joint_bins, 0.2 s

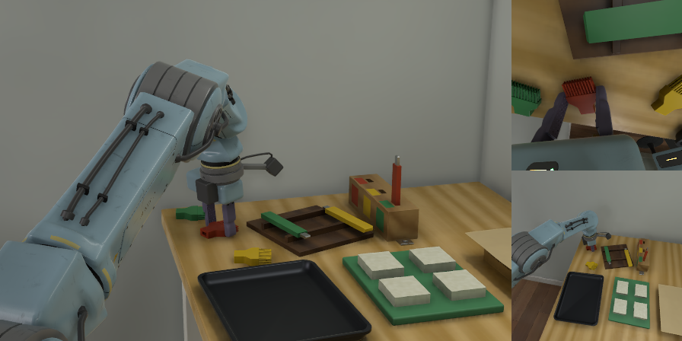R joints -1 64 21 50 -47 76 -152, 763 99 16, 9 -5 -99, -49 -87 0, 42. Torso joints 454. Camera -421 -431 528, 88 36 -31, 37 -93 -1

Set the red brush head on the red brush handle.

126 122 125 134 126 123 134 116 128
